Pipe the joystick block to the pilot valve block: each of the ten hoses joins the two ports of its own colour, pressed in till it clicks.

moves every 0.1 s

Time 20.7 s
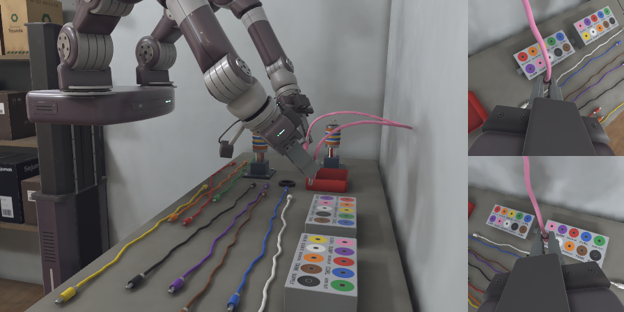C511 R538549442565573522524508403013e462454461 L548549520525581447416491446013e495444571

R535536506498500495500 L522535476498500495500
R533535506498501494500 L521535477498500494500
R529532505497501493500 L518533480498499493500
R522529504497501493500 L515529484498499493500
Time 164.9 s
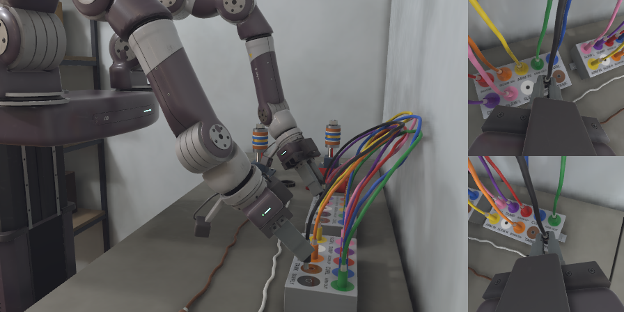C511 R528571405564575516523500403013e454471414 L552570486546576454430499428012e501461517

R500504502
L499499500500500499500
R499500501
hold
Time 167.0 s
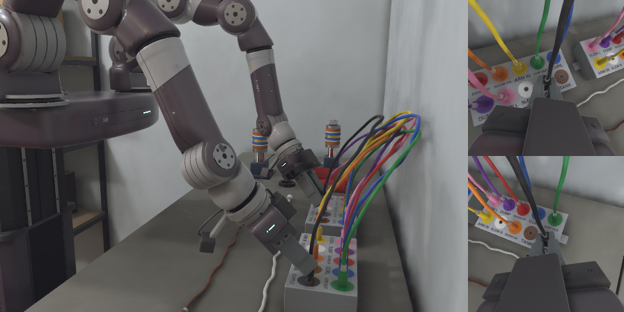C511 R529577406564575516524500403013e457475413 L552576486548574453430500428013e502467517

hold
hold
R498505501500500502500 L498505500501500501500
R497509501 L498509501501500502500
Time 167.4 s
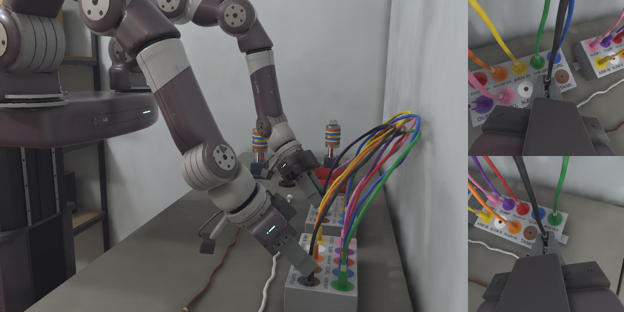C511 R529578406563576516524501403012e457476413 L552577486548574454430500428012e502468517

R497512502500500503500 L497511501
R496512502 L496511501502500503500
R496514502 L496514501
R496515502500500504500 L496515501
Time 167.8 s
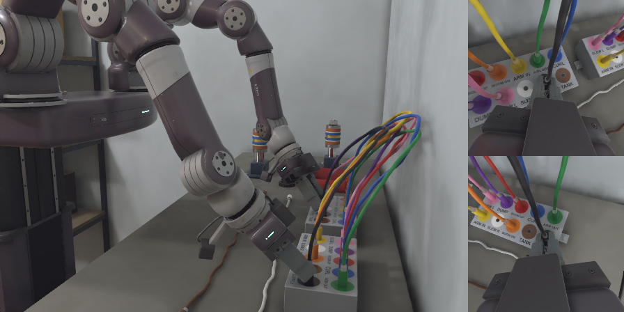C511 R529580406564576516524501403013e458478413 L552579486548575454430500428012e503470516

R497513502 L497513500
R497513503 L496513501
L496513501503500504500
hold
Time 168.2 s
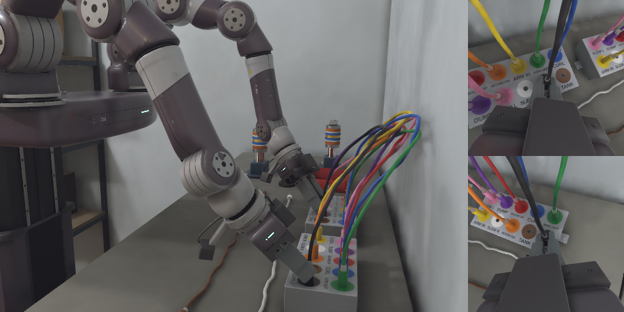C511 R529580406564575516523501403013e458478413 L552579486548574454431500428013e503470517

hold
R497509502500500503500 L497509500502500503500
R498506502500500502500 L498506500501500502500
R499502502500500501500 L498502500501500501500
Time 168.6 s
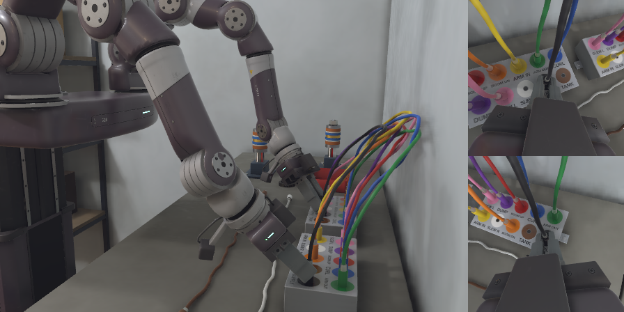C511 R529580406564575516523501403012e457478413 L552579486548574453431500428012e503470517

R499500501e502500501 L499500500500500500500e495501501
R500498501500500500500e503499500 L499498500e494502501
Re503499499 Le496501501
hold
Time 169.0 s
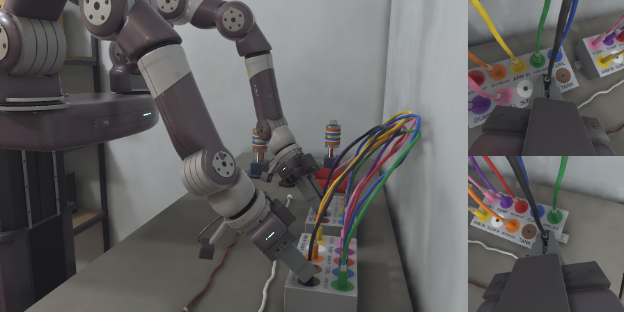C511 R529580406563576516523501403012e458477413 L552579486548575454431500428012e501470517

hold
hold
R500498501500500499510 L499498500499501499510
hold
hold
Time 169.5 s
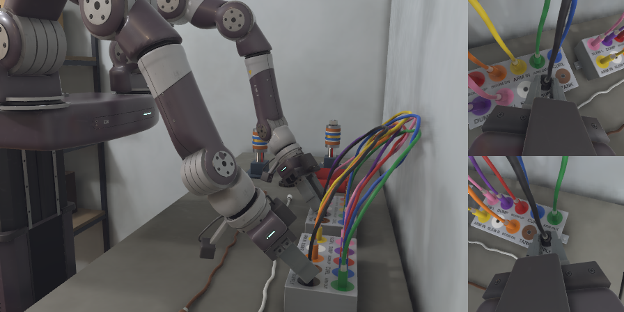C511 R529579406564575516523500403022e457477413 L552578486548574453430500428022e501470517

hold
R498499500 L498499501
R494494499 L496494504
R489488498 L492488508501500500500e491489505
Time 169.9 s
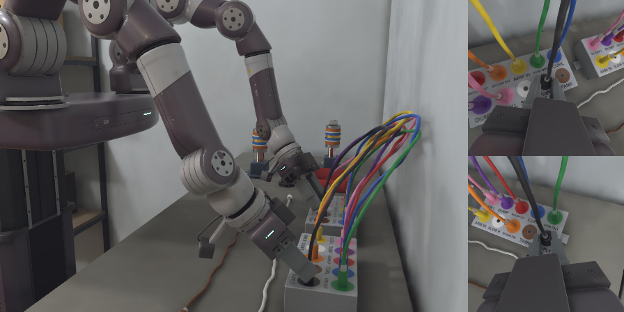C511 R528579406564575516523501403022e457476413 L552577486548574453430500429022e500469518

R482480497500499501500 L486481513501500501500e482482509
R475473495499499503500 L481474517502501502500
R469467494498498505500 L477468521504502503500
R465466494497497508500 L473466525507503505500
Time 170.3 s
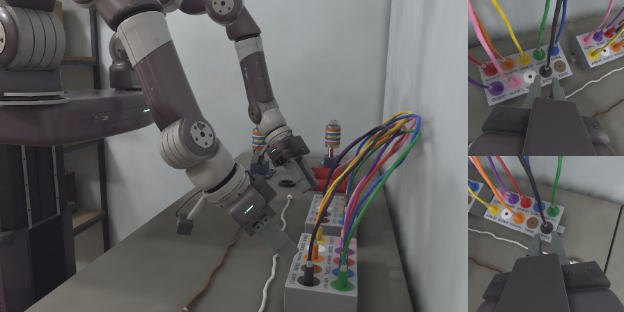C511 R519568403561578516525500403022e451464412 L544567493545577455429500429022e493458522

R464472496496495511500 L472471525510504508500
R465480500495493515500 L472480524512506510500
R469491503494492517500 L474490522513508511500
R473497505493492517500 L476497520514508511500
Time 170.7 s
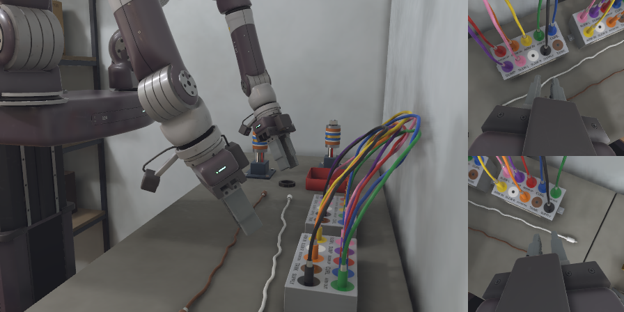C511 R505559402544589514533498406022e448448413 L533558503532588465423502436022e488443525

R474502507493492516500 L477502518515508511500
R474504508493491516505 L478504518514509511505
R475505508493490516500 L479505518514509510500
R478506507493490516500 L481505517514509509500
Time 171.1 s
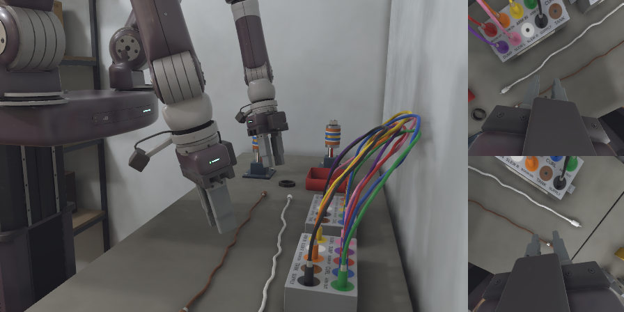C511 R495560405522597509546497411027e455440413 L524559510515597480416502446027e493437524

R483506505494492513500 L485505514512508508500
R487505504495493511500 L488505511510508507500
R488504504495493510500 L490505510509507505500
R487504504494492510500 L490505511510508505500
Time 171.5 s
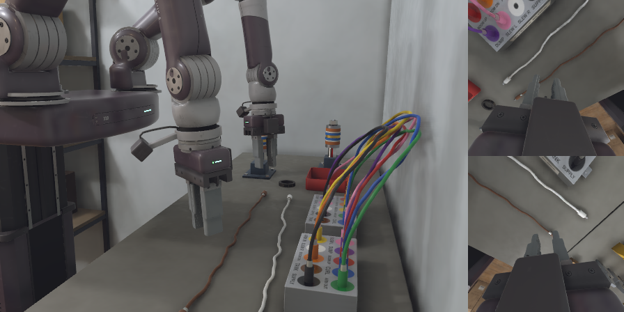C511 R490562407506600503556499417027e465437414 L520561515504600494410501456027e498436521

R488504503493490511500e517504510 L489505514512509506500e502504495
R490504502491489512500 L492505517513510507500
R492505502490489512500 L496504517514511507500
R494504502490488511500 L498504517515512506500
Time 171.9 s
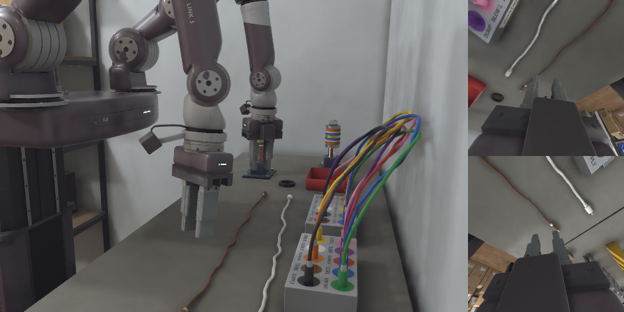C511 R486564409490599491568500427027e471440419 L517563522495599512405498470027e500439518

R496504501491488511500 L499505517515512505500
R497504501490488511500 L500505516514512504500
R498505501490488510500 L502504516514513503500
R499505501489487509500 L502504516514513502500
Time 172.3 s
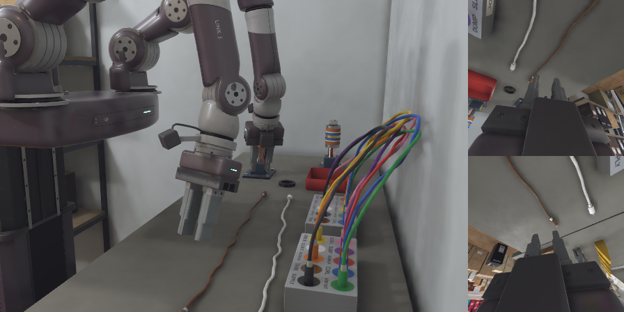C511 R485566409478594474580502440027e476445427 L517565529492594533401497487027e502444514

R499504501489487508500 L502504516514512501500
R499504502488487507500 L501504516515512501500
R499504502487488507500 L502504516515512500500
R499504502487488506500 L501504517515512498500
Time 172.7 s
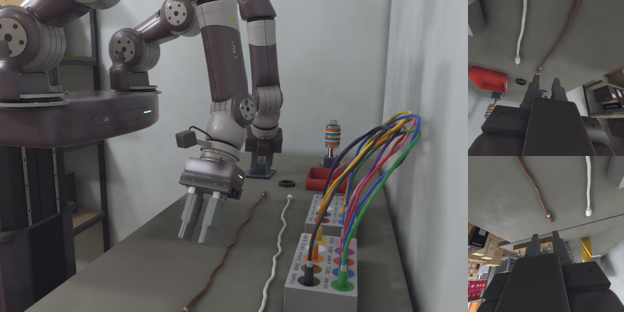C511 R485568410474585454589503455027e480452436 L519567535499585552400496504027e505450509

R499504501487488505500 L500504517515512497500
R498508499486488503500 L499508519515511496500
R498514497485489502500 L499514522514511496500
R497521493488492502500 L500522522511508496500
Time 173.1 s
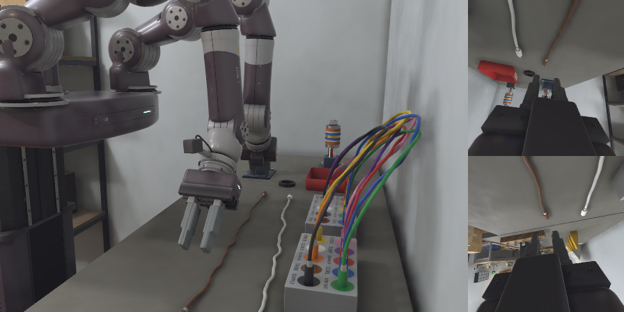C511 R485572409479572434596501471027e483462446 L519571544512573568402498520027e508460505

R496527489492495501500 L501528520507505497500
R496527488 L501526516505503498500
R496520490499499500500 L500520512
R497511494 L499511507
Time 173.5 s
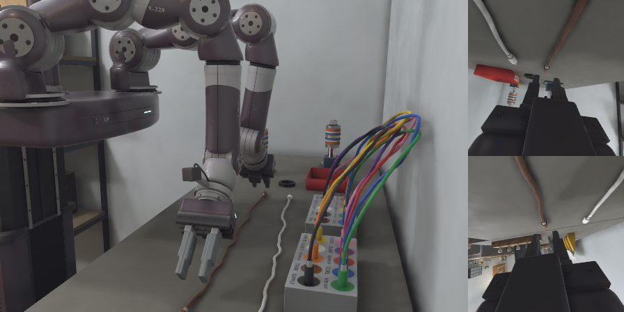C511 R483583405481567428597500475027e486474446 L520582550518567572403500524027e512474508

R498504497
hold
hold
R499499500
hold
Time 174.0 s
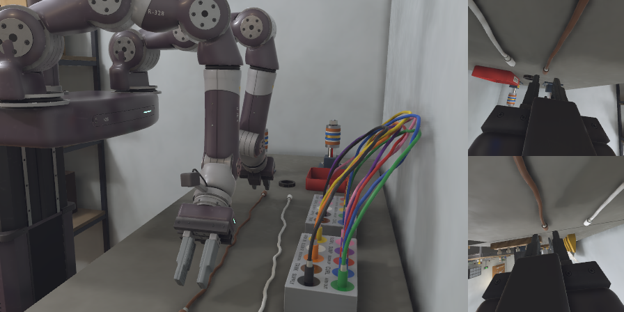C511 R483584404482567428597500475027e486476445 L520583551518567572403500525027e512475508

hold
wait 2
R497503495 L500504504
R495507490 L502509510
R494510486499499500500 L503512513500501500500
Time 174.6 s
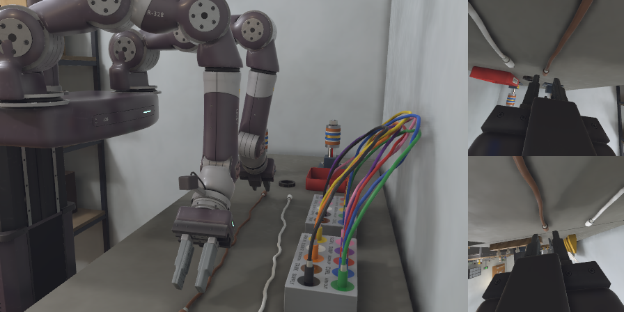C511 R482585402482567428597500475027e487477443 L521585553518567572403500524027e513477510

R495511486 L503512514
R495511487 L503511513500501499500
R495510488 L502510511
R497508491 L501508508
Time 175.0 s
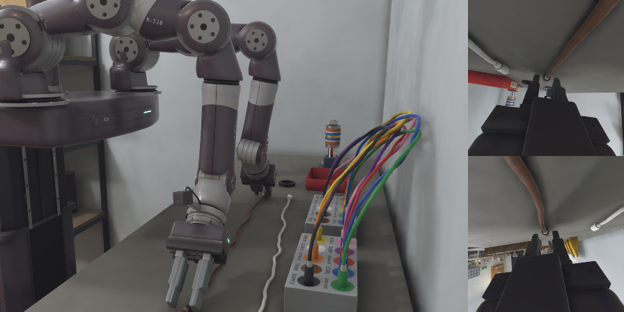C511 R481590397482567428597500476027e487482439 L522590559519567572403500526027e514482516

R497506494 L501506506
R498503497 L500503503
hold
hold
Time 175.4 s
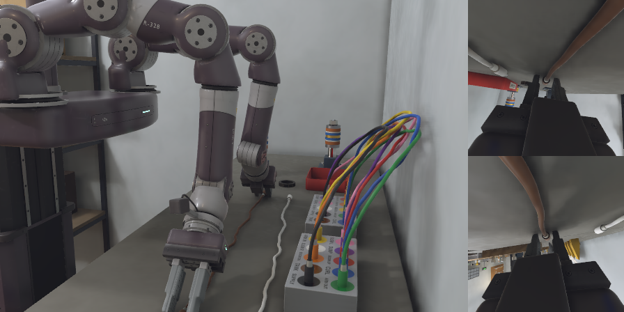C511 R480592395482567428597500476027e487484437 L523591559519567572403500526027e515483517

R501499501500500500473 L500503503500500500473
R500499501
hold
hold
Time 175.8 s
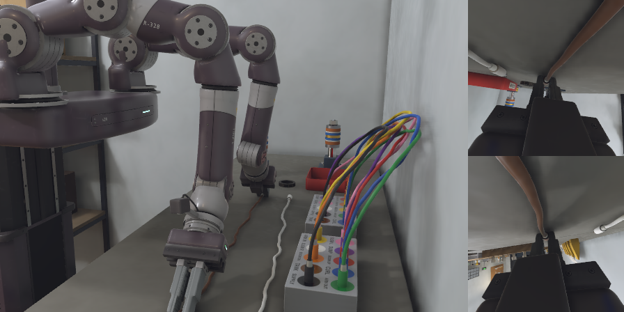C511 R480592395482567428597500476013e487484437 L522591560519566572403500525013e514483517

hold
L501503502
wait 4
R501499502
hold
hold
hold
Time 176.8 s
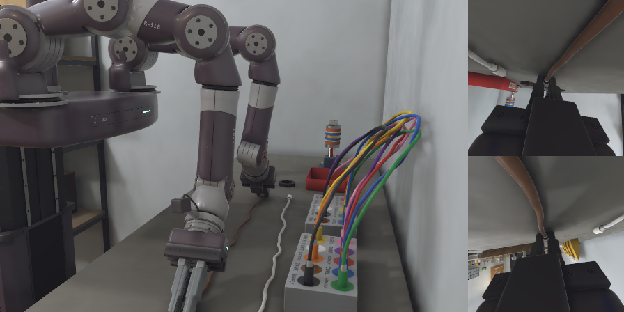C511 R480592395482567428597500476012e487484437 L522591560519566572403500525013e514484517

R500492501 L501496501499500500500
R500483502 L501487501
R499472504502501499500 L498473499498499500500
R498463505504503499500 L496462496496498501500
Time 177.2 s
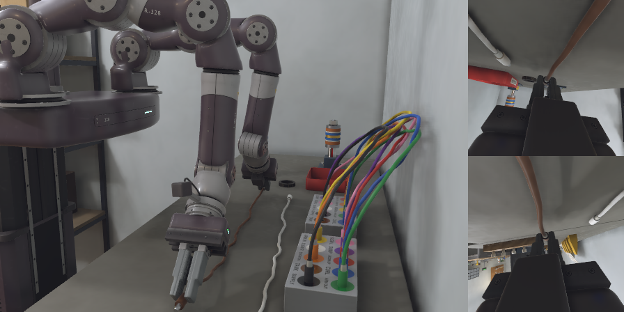C511 R481584397482568429597500475012e486477438 L523584560518568571403500525013e514477518

R497455506506505499500 L495454493494496502500
R498451508508506499500 L494450490493494503500
R499456510512509499500 L494454487490491504500
R500465510514511498500 L495463485487489505500
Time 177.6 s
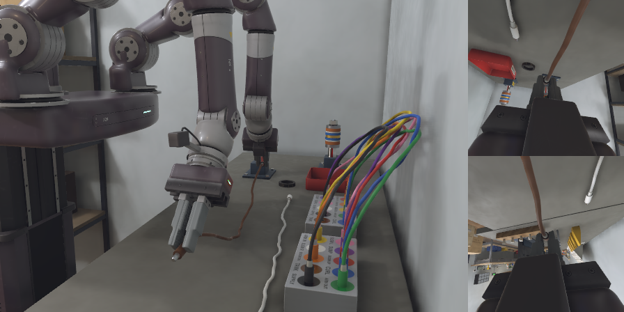C511 R481565400478578441594501466012e480454435 L521565555509577563401499516013e508454519

R501475509515512496500 L496474483485488504500
R502484507514513495500 L497483481485488503500
R502491506514514494500 L498490480485487501500
R502495506513513493500 L499494480485487500500
